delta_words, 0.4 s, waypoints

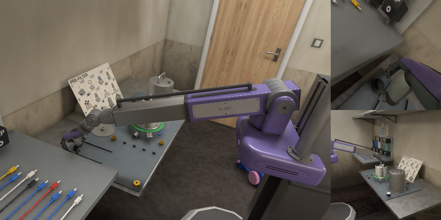R -348 793 898, 0 100 0, -100 0 9, 39, tips 15 21 122, 23 75 123, 6 75 123, -8 31 78, -18 33 70. Base. Camera 1555, 7 49 87, 99 -14 0

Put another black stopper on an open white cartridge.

R right 1 down 21 close 14t500509500i500492500m500492500r500500500l501500500 B500500500
